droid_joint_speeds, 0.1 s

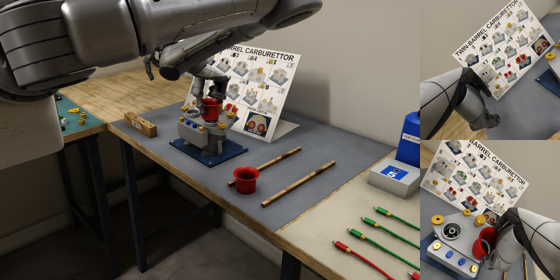R joints 94 37 -103 122 45 -75 118, 584 14 157, 0 0 -100, 100 0 0, 30, tips 13 18 134, 17 79 135, 7 48 68, -11 46 61. L joints 97 82 -121 124 39 -37 86, 616 326 183, 0 0 -100, -99 10 0, 27, tips 14 -20 134, 16 -81 135, 7 -47 80, -11 -44 71. Torso joints 756. Base. Camera -51 -726 537, 58 68 -45, 76 -65 -2

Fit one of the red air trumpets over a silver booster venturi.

[-0.01, 0.01, -0.01, 0.02, -0.06, -0.02, 0.02, 0.86, 0.000, 0.000, 0.000, 0.000, 0.000, 0.000, 0.000, 0.000, 0.000, 0.000, 0.000, 0.000, 0.00, 0.00, 0.00, 0.00, 0.00, 0.00, 0.00, 0.73, 0.000, 0.000, 0.000, 0.000, 0.000, 0.000, 0.000, 0.000, 0.000, 0.000, 0.000, 0.000, 0.000, 0.000, 0.000, 0.00]
